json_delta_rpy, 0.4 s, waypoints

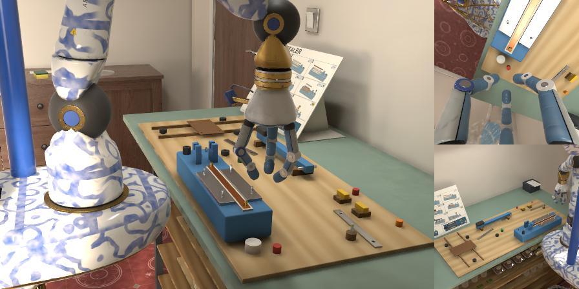R 355 -185 164, 0 0 -100, 100 -4 0, 29, tips 0 -23 146, 19 11 147, -19 11 146. Base. Camera 13 -872 470, 32 89 -32, 94 -33 2

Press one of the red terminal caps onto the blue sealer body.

{"arm": {"position": {"x": 88.4, "y": 44.1, "z": -20.7}, "rotation": {"roll": 0.0, "pitch": 0.2, "yaw": -2.2}, "grip": 0.18, "thumb": {"thumb_x": 0.0, "thumb_y": 2.2, "thumb_z": -0.9}, "index": {"index_x": -2.8, "index_y": -1.1, "index_z": -0.9}, "middle": {"middle_x": 2.7, "middle_y": -1.4, "middle_z": -0.6}}}
